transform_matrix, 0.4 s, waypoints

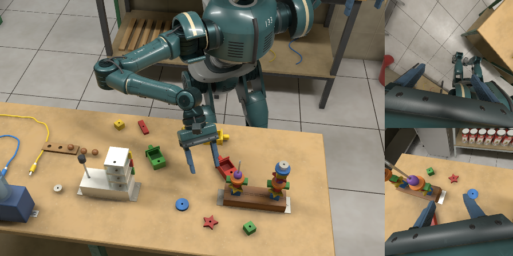R 510 -338 124, 63 -1 -77, -2 -100 0, 66. L 272 315 377, 0 0 -100, 0 -100 0, 110. Base. Camera 1172 -633 1114, -62 24 -75, 36 93 0
right matrix: 0.773 -0.016 0.634 0.510 -0.012 -1.000 -0.010 -0.338 0.635 0.000 -0.773 0.124; gripper: 0.066
left matrix: 1.000 0.000 0.001 0.272 0.000 -1.000 -0.001 0.315 0.001 0.001 -1.000 0.377; gripper: 0.110
base: 0.000 0.000 0.000

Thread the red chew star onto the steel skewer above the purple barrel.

right matrix: 0.687 0.463 0.560 0.612 0.354 -0.886 0.298 -0.374 0.634 -0.007 -0.773 0.047
left matrix: 1.000 0.000 0.000 0.272 0.000 -1.000 0.000 0.315 0.000 0.000 -1.000 0.376
